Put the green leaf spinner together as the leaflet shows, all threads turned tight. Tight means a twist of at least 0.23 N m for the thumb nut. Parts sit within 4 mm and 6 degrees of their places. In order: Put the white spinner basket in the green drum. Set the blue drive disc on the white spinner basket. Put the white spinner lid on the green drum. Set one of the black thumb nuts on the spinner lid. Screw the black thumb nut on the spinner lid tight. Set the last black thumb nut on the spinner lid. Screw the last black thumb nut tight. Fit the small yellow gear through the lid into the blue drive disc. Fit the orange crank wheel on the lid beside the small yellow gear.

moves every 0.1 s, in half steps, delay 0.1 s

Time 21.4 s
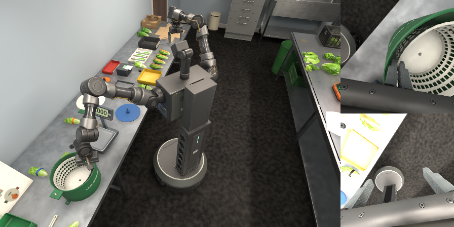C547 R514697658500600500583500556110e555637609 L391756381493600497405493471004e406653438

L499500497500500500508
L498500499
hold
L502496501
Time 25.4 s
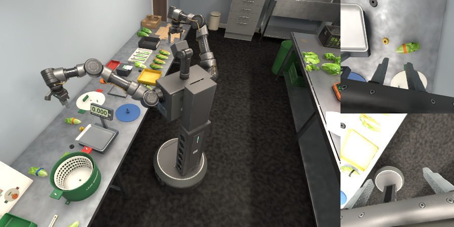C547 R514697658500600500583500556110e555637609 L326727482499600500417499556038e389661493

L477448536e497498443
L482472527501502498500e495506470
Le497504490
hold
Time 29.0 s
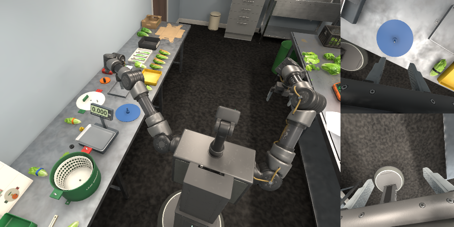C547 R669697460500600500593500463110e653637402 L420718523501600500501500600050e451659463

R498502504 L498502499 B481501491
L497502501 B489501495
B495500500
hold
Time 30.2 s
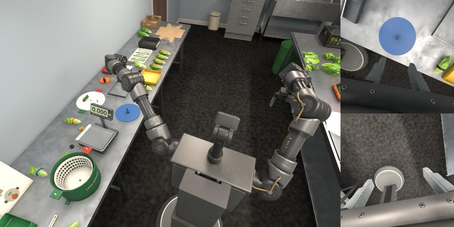C547 R669697450500600500592500460110e650637390 L422718520501600500504500600050e452659459

hold
L491530496500502500500
L483562495500504500500
L482592497500504500500e522530535
L489604500500506500500e534532540
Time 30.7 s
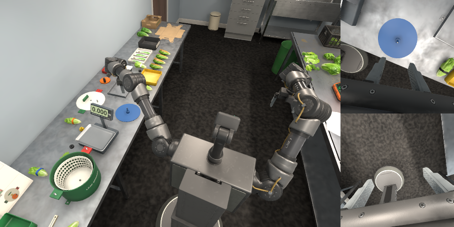C547 R669697450500600500592500460110e650637390 L420727519501600500506500600050e453661461

L494610498500506500500e536534538
L497610497500506500500
L498606499502506501500
L498604499
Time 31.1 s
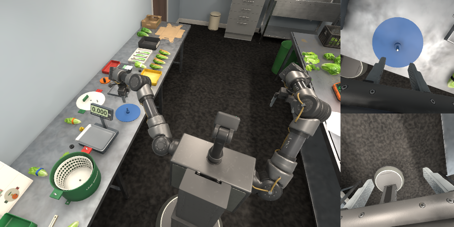C547 R669697450500600500592500460110e650637390 L419750519501600499511501599050e460669469

L500584500500504500500e510536519
L500560500e503518508
L501530498
hold
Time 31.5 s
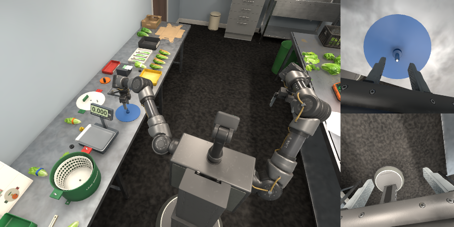C547 R669697450500600500592500460110e651637390 L419766519501600499513501599050e462677474

hold
hold
L500524500
L500546500501500503500e500516506
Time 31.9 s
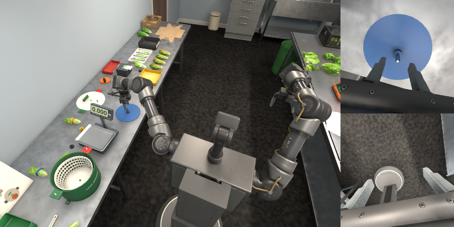C547 R669697450500600500592500460110e651637390 L419767519501600500513500599050e462678474

L500552500e498516506
L501546503e492516503
L500542500e490516503
L499536497e491514501
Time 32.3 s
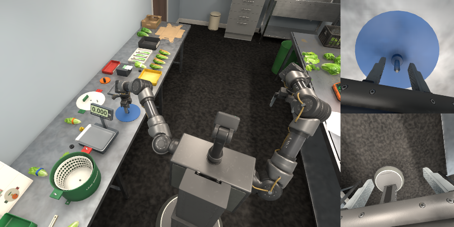C547 R669697450500600500592500460110e650637390 L419778519500600500513500599050e461681475

L501522498
hold
hold
L500498500
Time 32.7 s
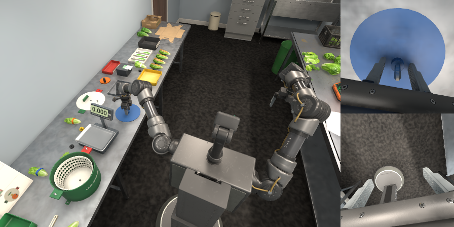C547 R669697450500600500592500460110e650638390 L419782519500600500513500599050e460683475

L500498500500500500460
L500500500500500500460
L500500500500500500460
L500500500500500500469
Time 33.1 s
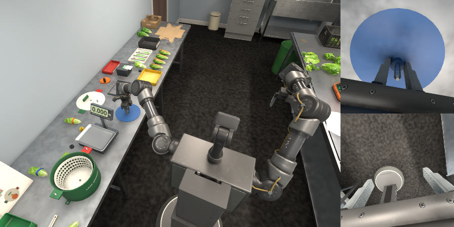C547 R669697450500600500592500460110e650638390 L419782519500600500513500599027e460683475

hold
hold
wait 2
L500470500e496472490
L500440500500498500500e494444478
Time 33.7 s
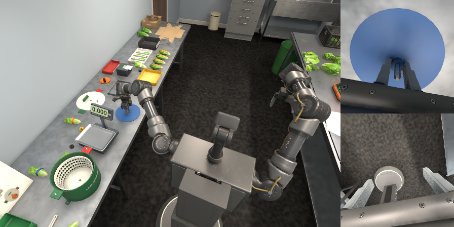C547 R669697450500600500592500460110e650638390 L419781519500600500513500599026e460683475

L501412498500496500500e493428469
L502398496500492500500e495424464
L501388498500490500500
L500386500500490500500
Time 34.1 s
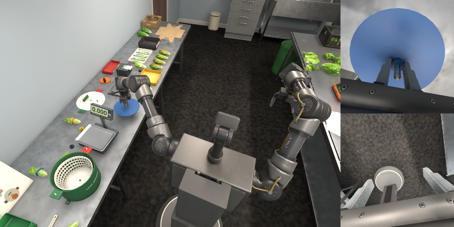C547 R669697450500600500592500460110e650637390 L419762519500600500509500600026e459669469

L499384502500490500500
L500382500500490500500
L501384498500490500500
L499386497500490500500
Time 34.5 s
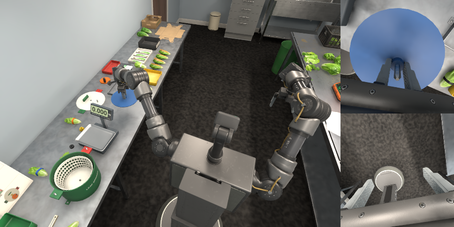C547 R669697450500600500592500460110e651637390 L419738519500600500501500600026e459656461

L489392489500490500500
L476402475500490500500
L452438448500488500500
L432470427500488500500e474484463
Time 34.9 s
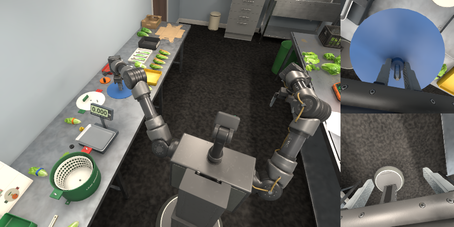C547 R669697450500600500592500460110e651637390 L415716515500600501494499600026e457648453

L424492417498490499500e469490466
L420498416498490499500
L420500416500490500500
L424500415499490502500
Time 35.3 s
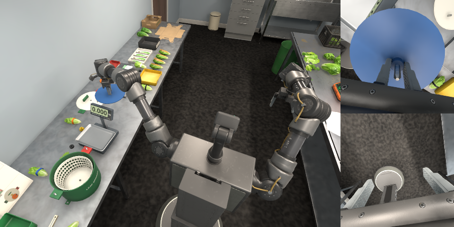C547 R669697450500600500592500460110e650637390 L399715498501600500486500599026e450645444

L424498415499490502500
L423498414500490500500
L420498416500490500500
L420500416497490501500
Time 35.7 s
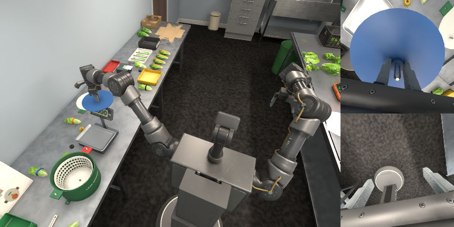C547 R669697450500600500592500460110e651637390 L382714480501600501478499598026e443644436

L424498417499490502500
L424498417500490500500
L422498416500490500500
L422500416499490502500
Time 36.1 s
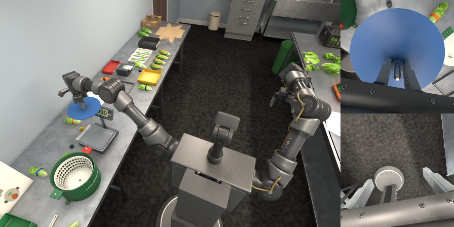C547 R669697450500600500592500460110e651637390 L365714462501600500471500596026e432647427

L424500417499490502500
L424498417499490502500
L427498420499492502500
L432498427500492500500
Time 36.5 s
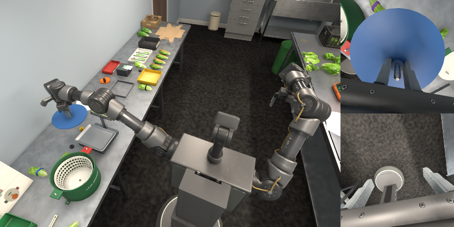C547 R669697450500600500592500460110e651637390 L349715445500600501465500593026e421655417

L447498444498492499500
L463498463
L483496484499498502500
hold
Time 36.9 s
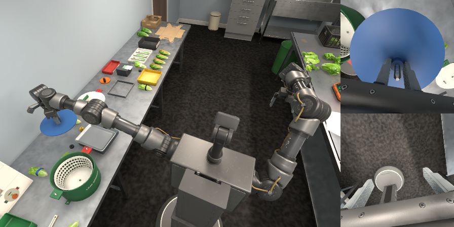C547 R669697450500600500592500460110e651637390 L339715434501600500461500592026e412668411

L503494499
hold
hold
hold
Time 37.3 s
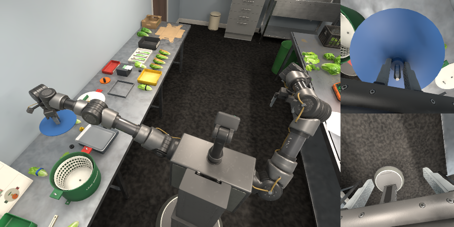C547 R669697450500600500592500460110e651637390 L339715434500600500461500592026e412668411

B503500503
B510500510
B521500521
L501498503 B533501532
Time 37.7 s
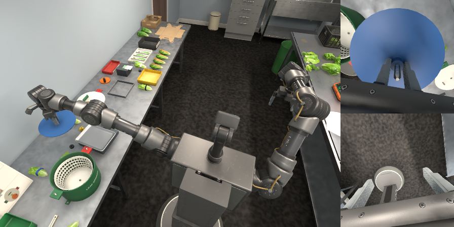C547 R668697455500600500593500462110e651637392 L338714431500600501459500591026e411668410

R500504511 B542502542
L500500504 B550502550
B557503555
L501500498 B562503560
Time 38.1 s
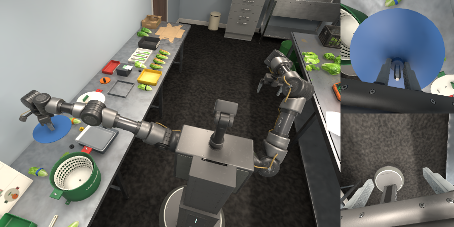C547 R659697489500600500597500475110e650637422 L335715421500600500447500585026e411668409

B565504565
R498502504 L499500502 B565504566
B564504564
B561503559
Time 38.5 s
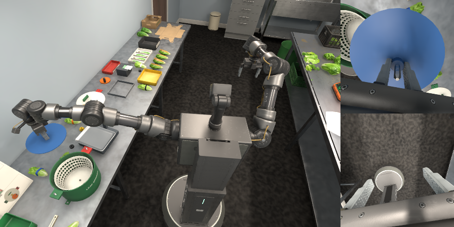C547 R637697536500600500600500495110e642637467 L334714404500600500431500572026e410668408

B555503554
B549503550
R504498495 B540502540
L501498498 B530501528
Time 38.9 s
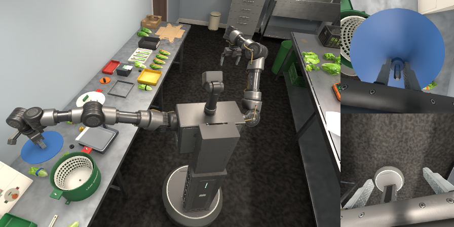C547 R613697571500600500599500511110e628638505 L335715390500600500420500560026e410668407

B519501518
L503496497
R507498494 L503496499
Le499506497
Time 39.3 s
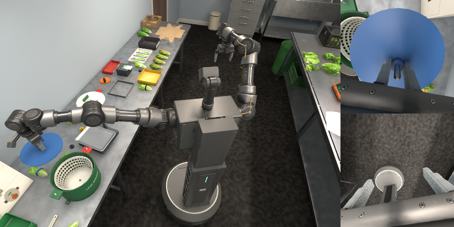C547 R606697580500600500599500515110e622637518 L335715389500600500418500557026e410668407

hold
hold
L499500502
hold
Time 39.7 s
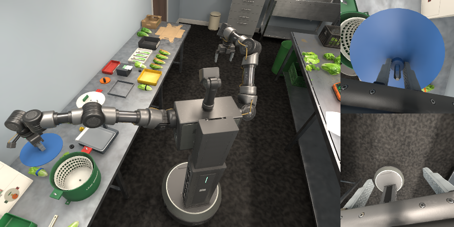C547 R606697579500600500599500516110e623637518 L336715388500600500417500556026e410669407

hold
hold
hold
hold
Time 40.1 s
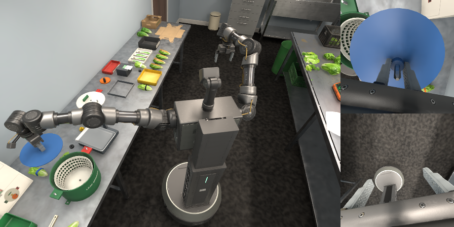C547 R606697579500600500599500516110e623637518 L336715387500600500417500556026e410669406

L531504489
L562514476
L581530470
L584554469500498500500
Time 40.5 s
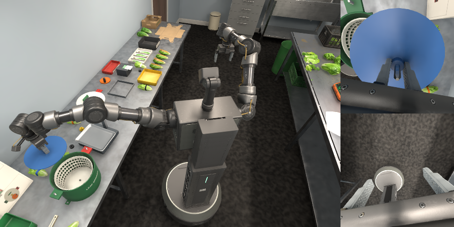C547 R605697579500600500599500516110e623637518 L343718384500600500417500556026e415660406

L576572473
L571584475
L569582474
L566574475500498500500
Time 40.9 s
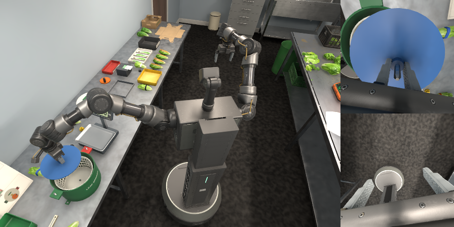C547 R606697579500600500599500516110e623637518 L359733378500600500417500556026e421650411

L553562481
L535548488
L517528494
hold
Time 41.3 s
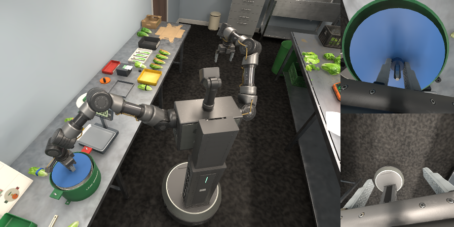C547 R606697579500600500599500516110e623637518 L369746375500600500416499555026e420650414

hold
hold
hold
hold
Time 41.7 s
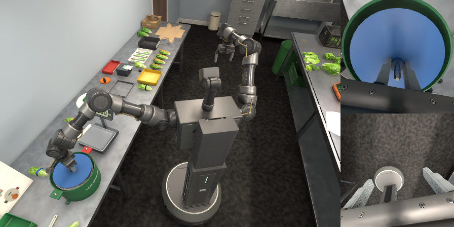C547 R606697579500600500599500516110e623637518 L369746375500600500416500555026e420650414

L498500499
L501506498
L501510498
L501510498
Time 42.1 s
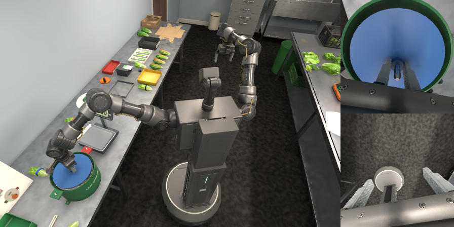C547 R606697579500600500599500516110e623637518 L369747374500600500416500555026e419651413

L501510498
L502510501
L502510501
L500510500
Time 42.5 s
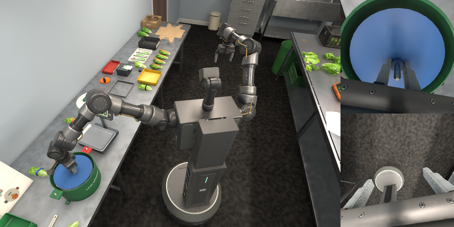C547 R606697579500600500599500516110e623637518 L369750374500600500416500555026e418652413

L500508500
L500504500
L500498500
hold
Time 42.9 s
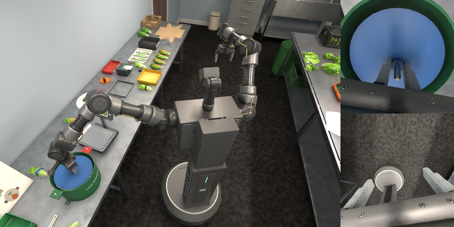C547 R606697579500600500599500516110e623637518 L369751374500600500416500555026e418653413

hold
hold
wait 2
L502500501500500500518
hold
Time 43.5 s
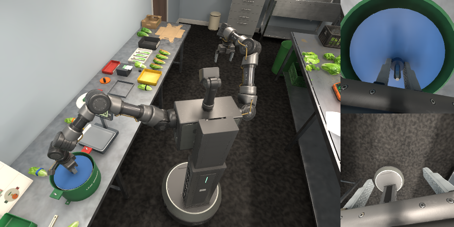C547 R606697579500600500599500516110e623637518 L369751374500600500416500555026e418653413

hold
hold
hold
hold
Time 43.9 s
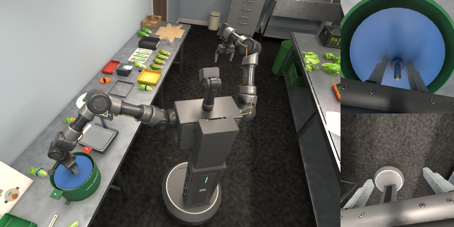C547 R606697579500600500599500516110e623637518 L369751374500600500416500555044e418653413

L501490498
L501466498
L499444502
L500434506
L494440521500498500500
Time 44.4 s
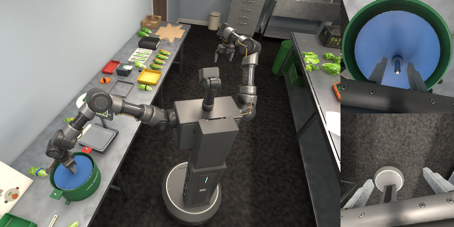C547 R606697579500600500599500516110e623637518 L369745374500600500416500555044e420649413

L479458552500492500500
L466476579500490500500
L459482596500488500500
L457484599501488498500
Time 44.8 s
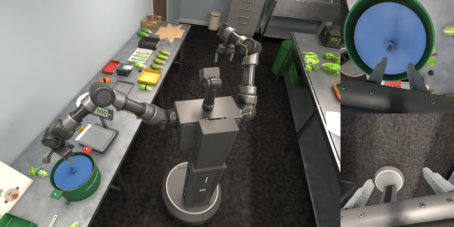C547 R606697579500600500599500516110e623637518 L365735384500600500414500551044e423645418

L459482600500488500500
L460482598500488500497
L459482600500488500500
L459484600502488501500
